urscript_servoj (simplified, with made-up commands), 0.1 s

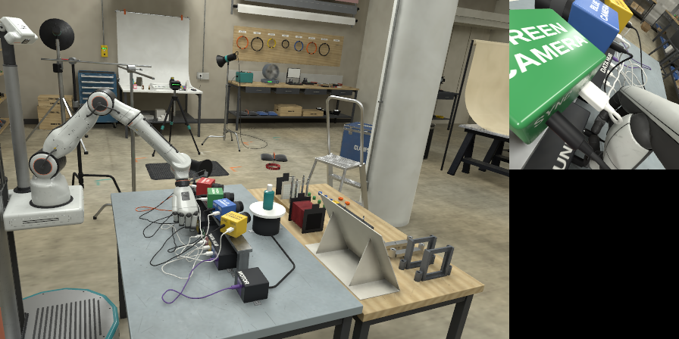R joints 15 35 100 -51 51 94, 622 -232 28, 7 19 -98, -8 -98 -19, 0, tips 24 54 154, 26 78 157, 10 64 90, -14 61 79, -32 60 72. Torso joints 509. Base. Camera 221 -1754 836, 40 86 -31, 92 -39 8
servoj([0.2702, 0.6031, 1.7445, -0.8887, 0.8944, 1.6366])
rq_move(255)
set_thumb([0.024, 0.054, 0.154])
set_index([0.026, 0.078, 0.157])
set_middle([0.010, 0.064, 0.090])
set_ring([-0.014, 0.061, 0.079])
set_little([-0.032, 0.060, 0.072])
set_torso([0.509])
set_base([0.000, 0.000, 0.0000])

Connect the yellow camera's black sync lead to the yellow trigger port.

servoj([0.2642, 0.6217, 1.7102, -0.8840, 0.9068, 1.6251])
set_thumb([0.028, 0.078, 0.140])
set_index([0.031, 0.054, 0.141])
set_middle([0.010, 0.064, 0.089])
set_ring([-0.014, 0.062, 0.080])
set_little([-0.031, 0.060, 0.072])
set_base([0.000, 0.000, 0.0001])
